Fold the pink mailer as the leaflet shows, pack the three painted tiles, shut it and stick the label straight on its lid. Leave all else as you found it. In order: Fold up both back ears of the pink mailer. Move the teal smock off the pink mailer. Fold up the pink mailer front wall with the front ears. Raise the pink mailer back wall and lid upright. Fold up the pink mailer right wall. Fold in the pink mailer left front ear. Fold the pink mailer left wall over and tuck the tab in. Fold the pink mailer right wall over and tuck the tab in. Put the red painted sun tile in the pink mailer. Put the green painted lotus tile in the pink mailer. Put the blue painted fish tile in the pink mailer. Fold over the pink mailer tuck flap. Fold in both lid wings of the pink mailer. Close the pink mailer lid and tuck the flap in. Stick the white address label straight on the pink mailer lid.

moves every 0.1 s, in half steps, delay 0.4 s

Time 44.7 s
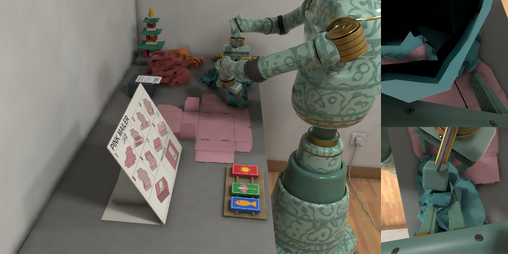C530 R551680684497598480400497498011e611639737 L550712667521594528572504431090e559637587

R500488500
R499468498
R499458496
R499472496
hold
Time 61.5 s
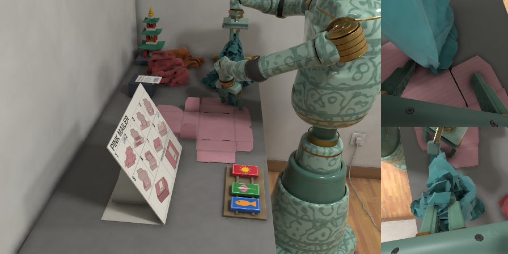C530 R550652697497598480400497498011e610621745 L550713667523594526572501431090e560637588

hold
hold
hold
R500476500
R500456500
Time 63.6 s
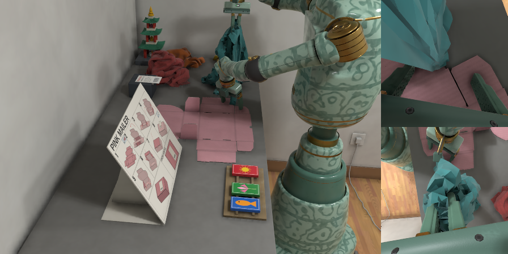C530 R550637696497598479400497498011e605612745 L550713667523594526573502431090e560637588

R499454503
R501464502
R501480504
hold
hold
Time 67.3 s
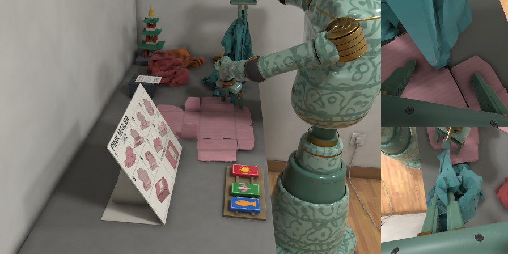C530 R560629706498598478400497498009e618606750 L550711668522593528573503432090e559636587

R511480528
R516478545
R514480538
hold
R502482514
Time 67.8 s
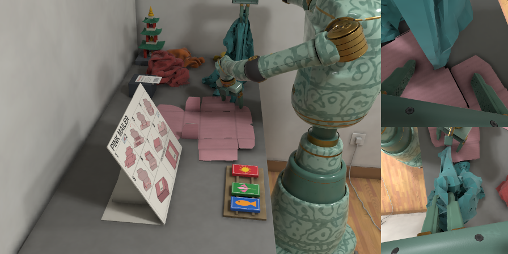C530 R560629707498598478400497498009e620605750 L551711668523593529573503432090e559636587

hold
hold
R505478530
R507474544
R507476536
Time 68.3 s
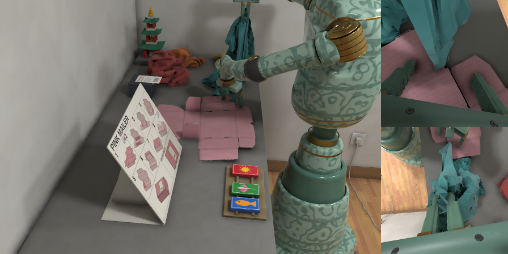C530 R562628711498598478400497498009e623604751 L551711669523593529573504432090e559636587

hold
hold
R504482513
hold
hold
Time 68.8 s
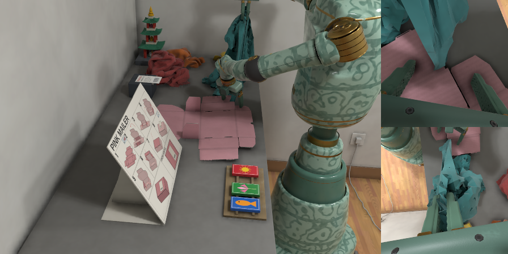C530 R562627715498597477400497498008e626603751 L551710669522593530573504432090e559636587

hold
hold
hold
hold
hold
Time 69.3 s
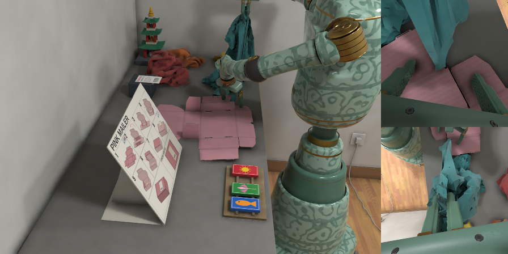C530 R563627715498597478400497498008e626603751 L551710669522593530573504432090e559636587

hold
hold
hold
hold
hold
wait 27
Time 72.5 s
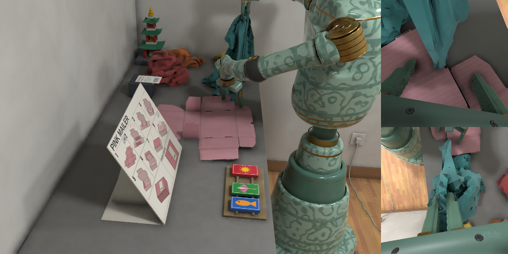C530 R563627715498597478400497498008e626603751 L551710669523593530573504432090e559636587

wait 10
R497506497496502501500
R490530480490502501500
R486538475486500502500
R485536473487500504500
R492520481490500503500
hold
hold
hold
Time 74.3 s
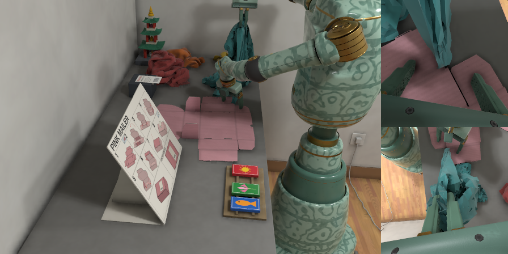C530 R560637709496595468400496499008e626605751 L551712668523593528572503431090e560637588

hold
hold
hold
hold
hold
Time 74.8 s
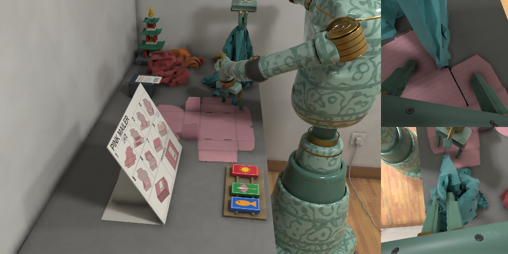C530 R559638708496594466400495499008e627605751 L551713668523593527572502431090e560637588

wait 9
L500500494
L503488497
L514490485
L524500470
L518514471
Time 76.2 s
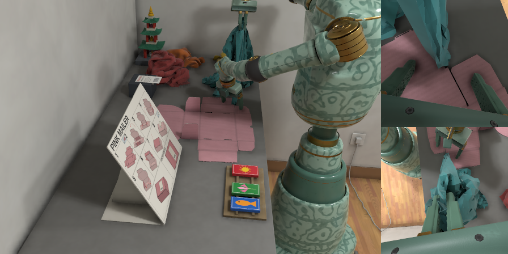C530 R559638708496594466400495499008e627606751 L551713668523594527572502431090e560637588

L505522484
L500522492
L500520492
L500518492
hold
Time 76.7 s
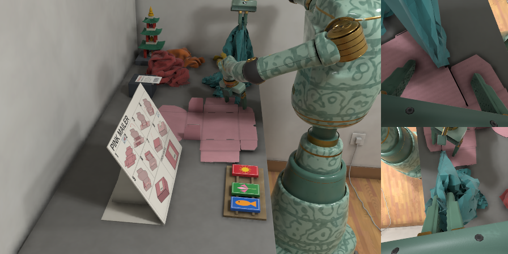C530 R559637708496594466400495499008e627605751 L555712664523594526572501431090e558637583

hold
hold
R510476518
R520456530
R524448537
R522448537
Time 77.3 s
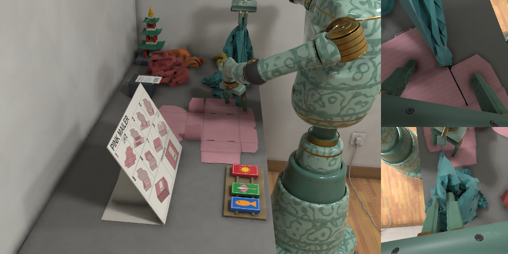C530 R559638708496594466400495499008e627605751 L555713664523594526572501431090e558638583

R514464525
R503500503
hold
hold
hold
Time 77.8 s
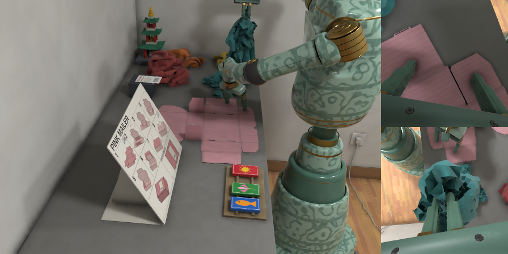C530 R564627716495594466400495499008e632600751 L554713665524594526573501431089e558638584

R500498500
hold
hold
hold
hold
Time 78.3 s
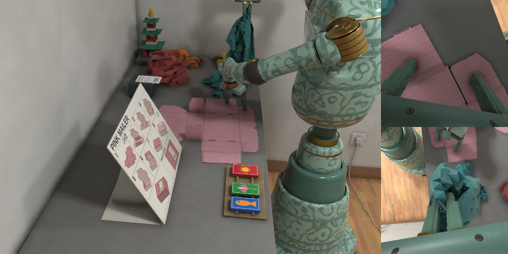C530 R564628715496594466400495499008e632600751 L554713665524594526573500431089e558638584

hold
hold
hold
hold
hold
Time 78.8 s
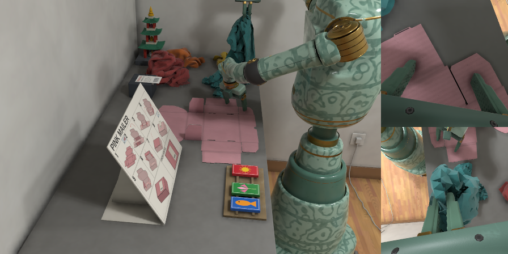C530 R564628715496594466400495499008e632600751 L554713665524594526573500431089e558638584

hold
hold
hold
hold
hold
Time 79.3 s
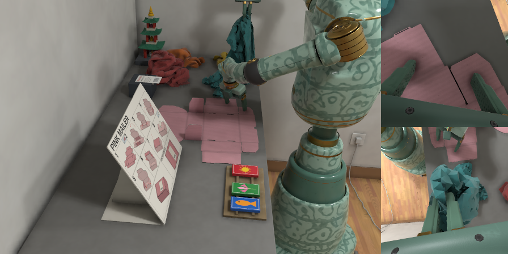C530 R564628715496594466400495499008e632600751 L554713665524594526573500431089e558638584

hold
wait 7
R488506541496500501500 L501512496
R477512582494500502500 L502508499
R474518598492502500500
R471522597494500502500
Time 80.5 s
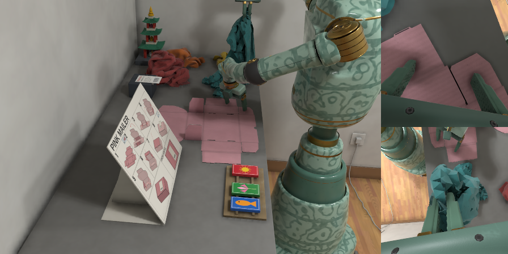C530 R564628715496594466400495499008e632600751 L554713665524594526573500431089e558638584

R470530593498500501500 L497508497498504501500
R472542584 L492508494499508498500
R480564556506500500500 L487508491499508498500
R485580526513500500500 L486508490498508501500
R491584499516500499500 L488506489
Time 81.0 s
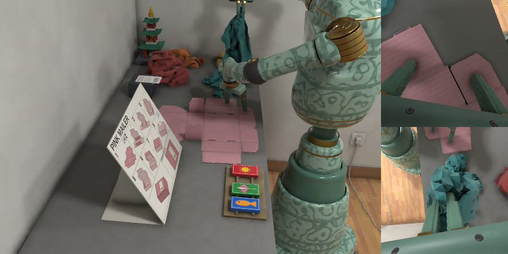C530 R558633737495591459400494499008e628604751 L554713665523594525573500431089e559637585

R495584485516500499500 L491502492
R499582482517500501500 L494494494
R500578485516500499500 L496482493
R500570487513500500500 L492450481
R500566487511500501500 L485426465500498500500
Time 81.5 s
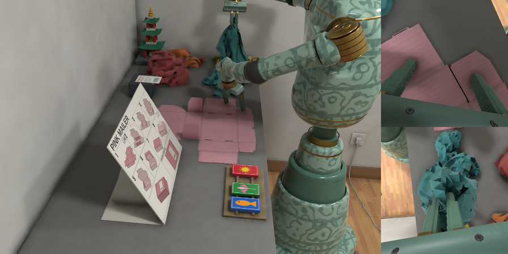C530 R554652746497594467400496499008e626610750 L553713664525594524568500427090e559637585

R501564489510500499500 L480434456496486501500e455456443
R501566491510500499500 L482458455492472502500
R502566493511500501500 L483470457490466503500
R504560492510500499540 L480472456490466503500
R503536495506500500540 L480472454491466505500
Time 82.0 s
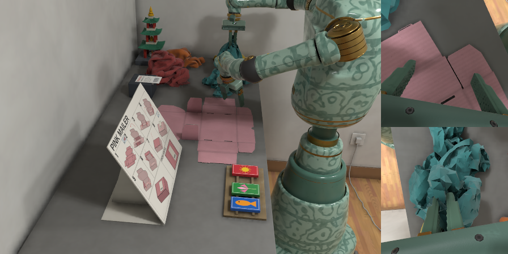C530 R553673743498598479400497498008e626616749 L550702658524594524570500428090e551630575

R501512497503500501540 L480474454491466505500
L480474456490464503500
L482474455490464503500
L482474455491466505500
R499492498 L480474456491466505500
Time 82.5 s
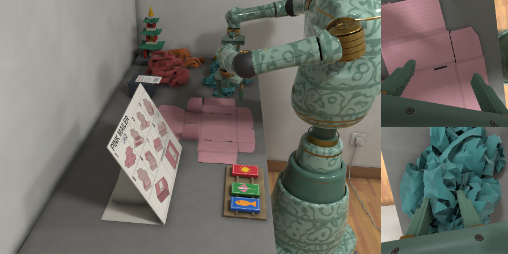C530 R554687741498599486400498498048e626620748 L544694646513597522589499454090e545621563

R498460492 L481478458492466502500
R497426484 L484482461492466500500
R498410480 L488486468494466500500
R496414480 L492488473497464499500
R498448488 L494490479497464499500
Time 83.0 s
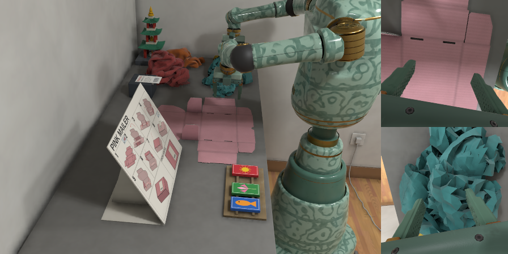C530 R554686741498599487400498498064e626619749 L539687634503599516599500486090e542612554

R501482496 L492492480497464499500
L492494480497464499500
L493492477497466499500
L493492477499466498500
L493494477499464498500
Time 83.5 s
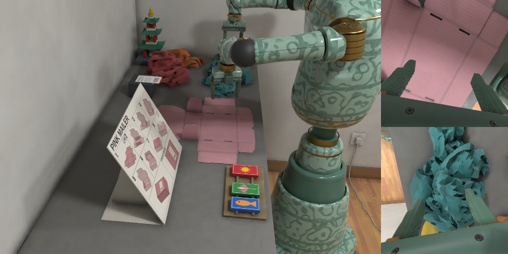C530 R553667736498599487400498498064e626613750 L536683626498599512598499520090e541607550

L493494477497464499500
L493492477497464499500
L493492477497464499500
L493492477497464499500
L493494477498466501500
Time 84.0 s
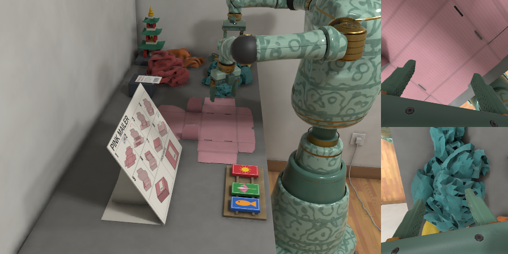C530 R553667737498599486400498498064e626613750 L534682620496599510585498552090e541603546

L493494477498466501500
L491492478499464498500e501478491
L494492479499464498500e501480491
L494492479497464499500e501484491
L493494477497464499500e501488491
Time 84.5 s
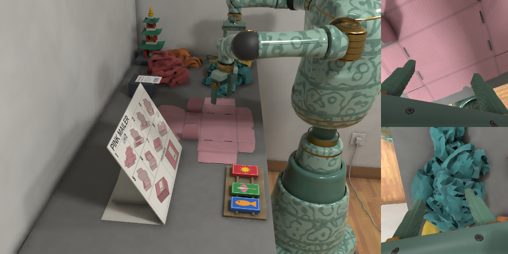C530 R553667737498599486400498498064e626613750 L532680614494600506563499578090e542599542

L493494477497464499500e502486493
L493492477499466498500
L493492477499466498500
L495494478497466499500
L496496487497478499500
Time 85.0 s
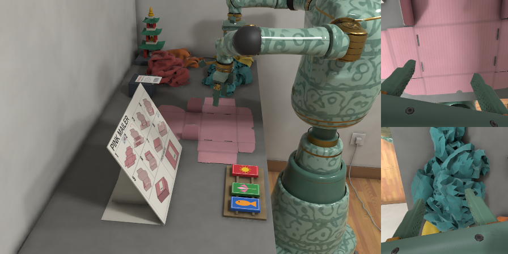C530 R553667737498599486400498498064e626613750 L530678608494600503532499595090e542594540

L499498496500494500500
hold
hold
L502500499
hold
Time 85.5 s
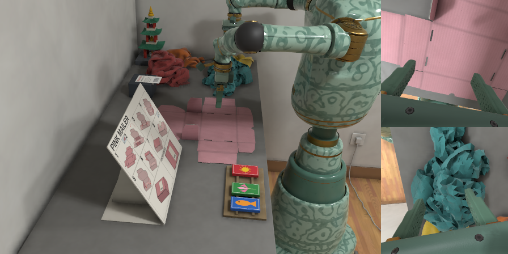C530 R553667737498599486400498498064e626613750 L528677603495600500506500600090e543592538

hold
L502500499
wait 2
R489510457502500499540 L462518485500500506461
R479522417506500498500 L424536471501502510500
R473526399506500500500 L412542464502502512500
R476526401506500500500 L412542466502502514500
R479532406506500500500 L427554472500502513500
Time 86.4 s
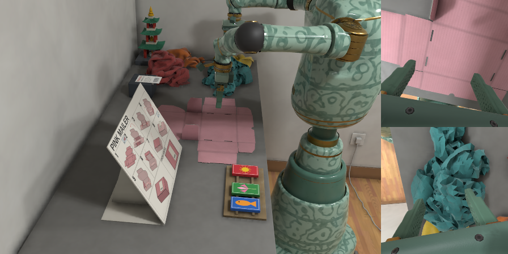C530 R553667736498599487400498498064e624615749 L527677603494600500507500600090e543593537

R477542413 L444570480
R478564427 L465586490501500504500
R481580445500500500500 L482588497501500504460
R486586460 L496556499501500504460
R490582474 L500516500501502502460
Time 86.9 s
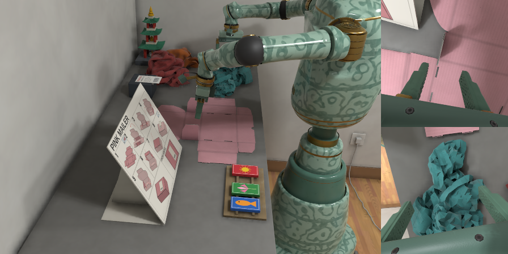C530 R546676710499600493400499498104e611628742 L506691595484599501508500600051e543606536

R495576485 L500500500501502502483
R498568492
R499564498
R503558501501500502460
R503536501501500502460 L492500507500502500500
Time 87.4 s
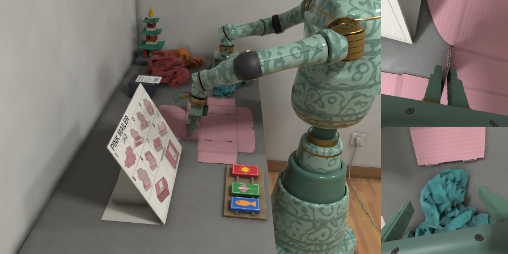C530 R542698697500600493400500498104e606641733 L502706593483599501509500600002e544615539

R501510504501500502460 L483500514500504500500
R501500502500500500490 L480500517500506500500
R502500499500500500490 L483500514500506500500
R502500499500500500490 L490500507501504502500
L496500501501502502538
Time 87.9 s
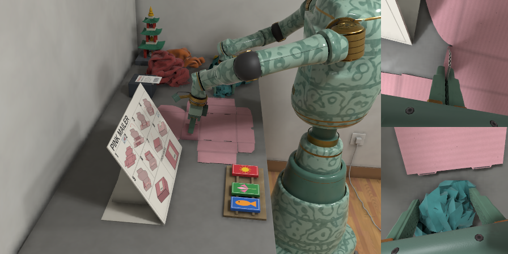C530 R541712697499600493400499498064e607646730 L501706594483599502510500599002e544615541

R500498500500500500490
R500498500500500500490
R500498500500500500490
R501492502500500500490
R507456508500500500490
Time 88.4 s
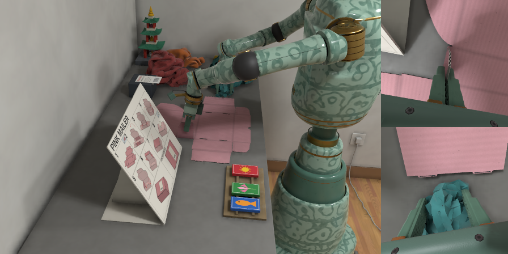C530 R542712697499600493400499498044e607646730 L497706597483599503514500599026e543616543

R514422517500500500490 L500492500
R528418537500500500490 L502460499e494468494
R539434559500500500490 L504428501
R548454575499500498493 L523422506
R551472578499500498493 L545436511
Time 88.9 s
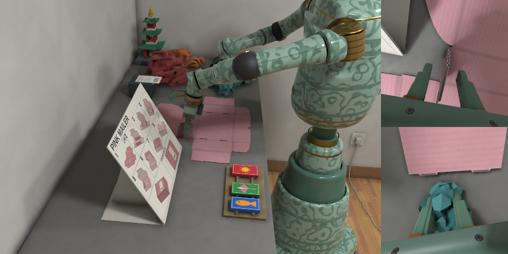C530 R542705698499600493400499498024e608642734 L497706597483598503514500599040e543616543

R543500564 L565458514
R530522543500500500540 L574474515
R515520522500500500540 L551488509
R505506509500500500540
R501500502502500499511
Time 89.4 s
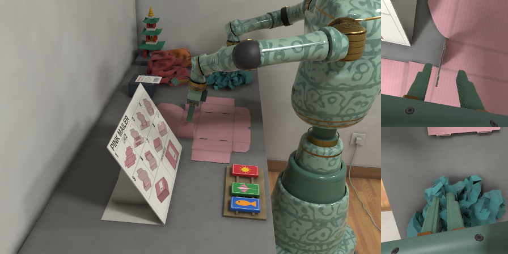C530 R553692715499600493400499498009e622628745 L504689598482598503514500599040e543603537

hold
hold
R500498500
hold
R499494498
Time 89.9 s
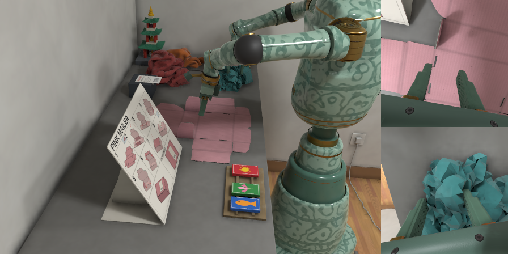C530 R556696720499600494400499498056e624627746 L512687600483598502514500599040e543601537

R500466492
R498436486
R495424483
R495428485
R498456492
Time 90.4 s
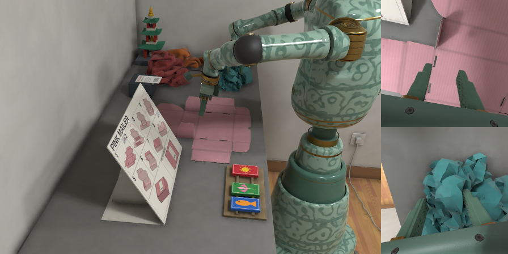C530 R556692719499600494400499498056e624626746 L512687600483598502514500599040e543601537

R499486496
hold
hold
hold
hold
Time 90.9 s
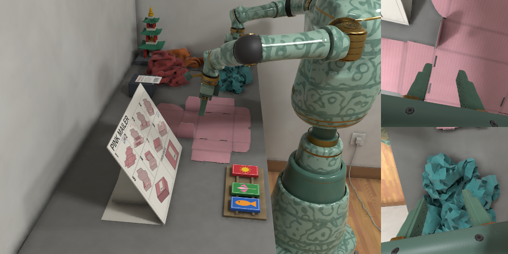C530 R555678716499600494400499498056e622621748 L512687600483598502514500599040e543601537

hold
L500498500
hold
R502498499
hold
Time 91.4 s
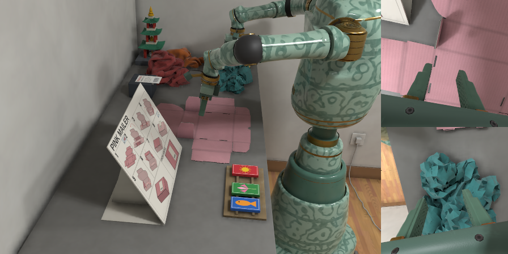C530 R555679716499600494400499498056e622621747 L512687600483598502514500599040e543601537

hold
hold
R491508457500504500500 L507510515498500494500
R482514414500508500500 L513520529498500486500
R476516396502508499500 L514528531497500484500
R478518396502508499500 L515532527498500486538
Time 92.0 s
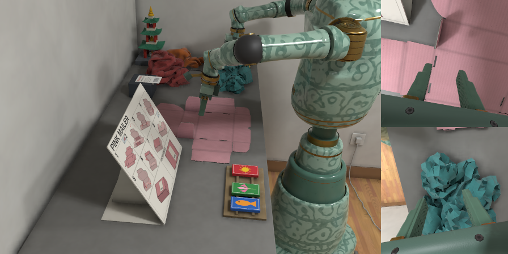C530 R555678716499600494400499498056e622621748 L512687600483598502514500599040e543601537

R481516397502508499500 L515538521500500492500
R481516399502510499500 L513540515
R479516398500510500500 L511542509500500500500
R479518398500508500500e436540436 L511542507
R481518397502508499500 L511542507
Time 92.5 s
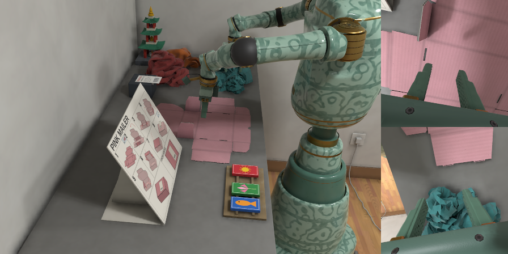C530 R550683690499600495400500506056e606633738 L516695608495600501514500599071e542608546

R481516397503508501500 L513540507
R481516399503508501500 L508530504
R488518401500508500460 L505520503
R513522408500508500460e474526435 L505514503
R544528419500508500465e492532448 L503510501
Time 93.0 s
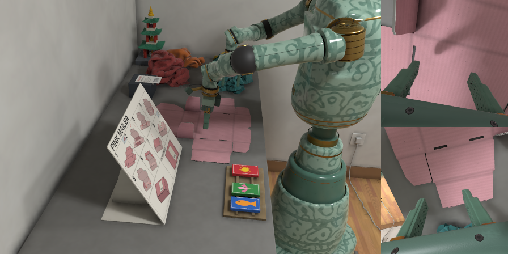C530 R544689662500600498401500514056e588642720 L519707610495600500514500599078e543616551

R569532431500510500500e505532461 L503508501
R579534438500510500500e511532467 L503510501
R580536440500508500500e516534464 L503510501
R574540442502506499500e519536459 L502510499
R559550448 L500510500
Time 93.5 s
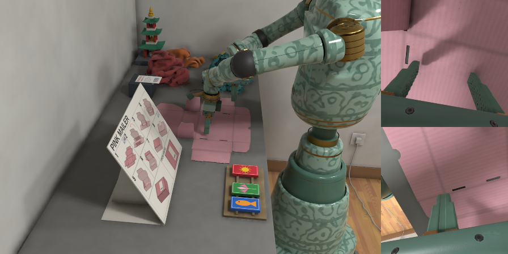C530 R551696638500600499403500523000e581649703 L519711611495600501514500599078e543619552

R541560458 L500510500
R521552475 L500510500
R508538491 L502514499
R500520500498500501500
hold
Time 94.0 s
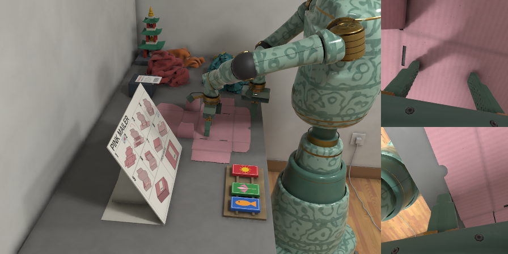C530 R568709624500600501404500527000e587659693 L520714611495600501514500599078e544620553

hold
hold
hold
hold
R498498501
hold
